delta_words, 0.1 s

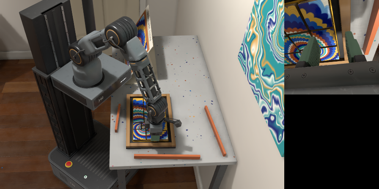R 73 1121 846, 0 100 1, 3 1 -100, 51. Base. Camera 2007, 1 71 70, 100 -1 0

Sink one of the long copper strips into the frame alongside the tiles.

R right 27 up 4 near 46 cw 1 close 25
